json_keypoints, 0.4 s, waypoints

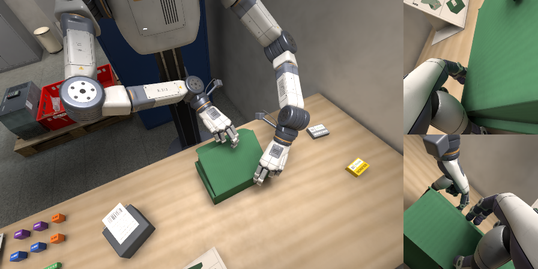R 449 117 158, 30 13 -95, 86 38 32, 59, tips 15 9 125, 23 83 126, 6 84 125, -10 41 66, -22 39 60. L 564 219 65, 3 -5 -100, -64 77 -6, 89, tips 15 5 125, 23 -100 125, 6 -98 125, -10 -40 66, -21 -39 59. Base. Camera 824 -21 726, -60 8 -79, 26 96 -11
{"right": {"points": [413.1, 101.3, 271.5, 414.7, 101.6, 145.3, 482.7, 131.8, 170.6], "thumb": [14.9, 9.5, 124.8], "index": [23.5, 82.5, 125.6], "middle": [6.2, 83.6, 125.1], "ring": [-9.6, 40.5, 66.2], "little": [-21.5, 38.9, 59.7]}, "left": {"points": [560.2, 225.5, 184.4, 529.6, 261.2, 61.4, 598.8, 177.6, 67.9], "thumb": [15.2, 4.7, 124.8], "index": [23.1, -99.8, 125.2], "middle": [6.4, -98.3, 125.4], "ring": [-9.8, -39.9, 65.9], "little": [-21.0, -38.9, 59.5]}, "base": [0.0, 0.0, 0.000]}

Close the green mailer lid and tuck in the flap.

{"right": {"points": [438.1, 103.5, 247.6, 450.9, 108.7, 124.5, 503.5, 132.2, 146.4], "thumb": [15.4, 16.5, 124.8], "index": [23.5, 79.2, 125.6], "middle": [6.2, 79.6, 125.1], "ring": [-9.6, 40.5, 63.7], "little": [-21.0, 38.9, 57.2]}, "left": {"points": [559.1, 224.4, 183.8, 528.8, 260.2, 61.0, 596.7, 177.1, 67.0], "thumb": [15.3, 4.6, 124.8], "index": [24.5, -96.0, 126.4], "middle": [6.3, -97.9, 125.3], "ring": [-9.9, -39.8, 65.9], "little": [-21.6, -38.7, 59.6]}, "base": [0.0, -0.1, 0.000]}
